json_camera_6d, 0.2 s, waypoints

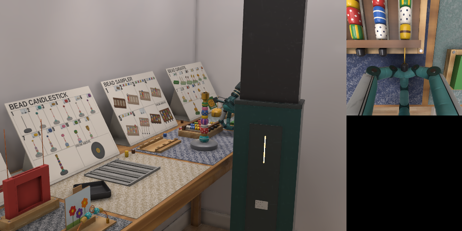R 257 65 2114, -15 94 31, 85 -3 52, 0, tips 0 -6 136, 5 3 137, -7 4 136. Base. Camera 560, 1 -97 -23
{"arm": {"position": [0.257, 0.065, 2.114], "rotation": [-0.502, -0.341, 0.795, 0.851, -0.030, 0.524], "gripper": 0.000, "thumb": [0.000, -0.006, 0.136], "index": [0.005, 0.003, 0.137], "middle": [-0.007, 0.004, 0.136]}, "base": [0.000, 0.000, 0.000]}

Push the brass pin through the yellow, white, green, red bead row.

{"arm": {"position": [0.252, 0.064, 2.117], "rotation": [-0.502, -0.341, 0.795, 0.851, -0.030, 0.525], "gripper": 0.009, "thumb": [0.000, 0.008, 0.124], "index": [-0.014, -0.008, 0.118], "middle": [0.012, -0.007, 0.118]}, "base": [0.000, 0.000, 0.000]}
